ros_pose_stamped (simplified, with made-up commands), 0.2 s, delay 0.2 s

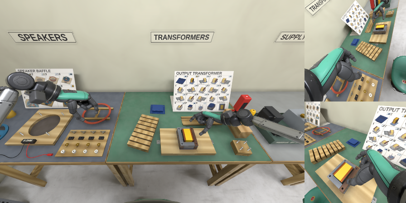R 453 -243 128, -18 56 -81, 95 31 1, 52, tips 15 1 124, 15 93 126, 6 44 74, -10 41 66, -21 39 60. L 401 264 285, -12 -11 -99, -71 70 1, 26, tips 15 -18 125, 15 -75 126, 6 -43 74, -10 -40 66, -22 -39 60. Base. Head 0 42. Camera 87 -1 649, 74 0 -68, 0 -100 0
right_pose: {position: {x: 0.4527, y: -0.2430, z: 0.1281}, orientation: {x: -0.557, y: -0.772, z: -0.183, w: 0.246}}
right_gripper: {position: 0.0525}
right_thumb: {thumb_x: 0.0148, thumb_y: 0.0010, thumb_z: 0.1244}
right_index: {index_x: 0.0148, index_y: 0.0931, index_z: 0.1256}
right_middle: {middle_x: 0.0063, middle_y: 0.0438, middle_z: 0.0742}
right_ring: {ring_x: -0.0100, ring_y: 0.0407, ring_z: 0.0664}
right_little: {little_x: -0.0214, little_y: 0.0388, little_z: 0.0597}
left_pose: {position: {x: 0.4008, y: 0.2640, z: 0.2855}, orientation: {x: 0.384, y: -0.920, z: 0.029, w: 0.079}}
left_gripper: {position: 0.0259}
left_thumb: {thumb_x: 0.0155, thumb_y: -0.0183, thumb_z: 0.1245}
left_index: {index_x: 0.0152, index_y: -0.0752, index_z: 0.1257}
left_middle: {middle_x: 0.0060, middle_y: -0.0432, middle_z: 0.0740}
left_ring: {ring_x: -0.0097, ring_y: -0.0400, ring_z: 0.0657}
left_little: {little_x: -0.0215, little_y: -0.0388, little_z: 0.0596}
base: {forward: 0.0000, left: 0.0000, turn_left: 0.000}
head: {pan: -0.003, tilt: 0.733}

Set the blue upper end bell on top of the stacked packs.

right_pose: {position: {x: 0.5309, y: -0.1801, z: 0.1634}, orientation: {x: -0.605, y: -0.749, z: -0.153, w: 0.224}}
right_gripper: {position: 0.0521}
right_index: {index_x: 0.0153, index_y: 0.0920, index_z: 0.1259}
right_ring: {ring_x: -0.0100, ring_y: 0.0407, ring_z: 0.0665}
right_little: {little_x: -0.0206, little_y: 0.0388, little_z: 0.0596}
left_pose: {position: {x: 0.4015, y: 0.2646, z: 0.2853}, orientation: {x: 0.384, y: -0.920, z: 0.030, w: 0.079}}
left_gripper: {position: 0.0258}
left_thumb: {thumb_x: 0.0154, thumb_y: -0.0185, thumb_z: 0.1245}
left_index: {index_x: 0.0151, index_y: -0.0749, index_z: 0.1257}
left_middle: {middle_x: 0.0058, middle_y: -0.0430, middle_z: 0.0739}
left_little: {little_x: -0.0214, little_y: -0.0388, little_z: 0.0596}
base: {forward: 0.0001, left: 0.0001, turn_left: 0.000}
